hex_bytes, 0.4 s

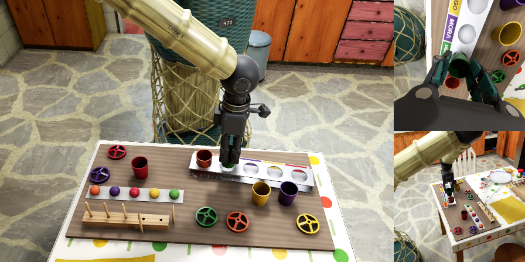R 99 599 571, 0 100 0, -16 0 -99, 43. Camera 1401, 1 68 73, 100 -2 0

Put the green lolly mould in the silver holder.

7F97F7885800800801A22
